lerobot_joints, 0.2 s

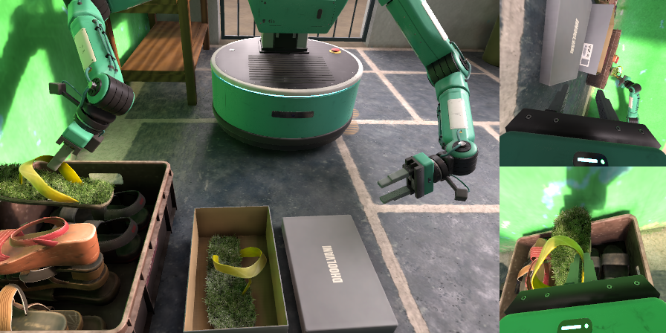R joints 66 61 -85 86 33 -83 -55, 640 -591 251, 24 -68 -69, -97 -13 -21, 5. L joints 28 39 -42 74 -60 56 -2, 622 198 152, 20 -91 -37, 6 -37 93, 52. Torso joints 36. Camera 1238 -175 709, -79 3 -61, 2 100 2
{"right_j1.pos": 65.7, "right_j2.pos": 60.8, "right_j3.pos": -85.2, "right_j4.pos": 86.3, "right_j5.pos": 32.6, "right_j6.pos": -83.2, "right_j7.pos": -55.4, "right_grip.pos": 5, "left_j1.pos": 28.2, "left_j2.pos": 38.9, "left_j3.pos": -41.9, "left_j4.pos": 73.7, "left_j5.pos": -60.1, "left_j6.pos": 56.0, "left_j7.pos": -1.6, "left_grip.pos": 47, "t1.pos": 35.7}

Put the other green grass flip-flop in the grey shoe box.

{"right_j1.pos": 68.3, "right_j2.pos": 62.0, "right_j3.pos": -85.1, "right_j4.pos": 88.2, "right_j5.pos": 33.9, "right_j6.pos": -85.3, "right_j7.pos": -56.8, "right_grip.pos": 0, "left_j1.pos": 28.2, "left_j2.pos": 38.8, "left_j3.pos": -41.9, "left_j4.pos": 73.6, "left_j5.pos": -60.1, "left_j6.pos": 56.0, "left_j7.pos": -1.7, "left_grip.pos": 47, "t1.pos": 36.4}
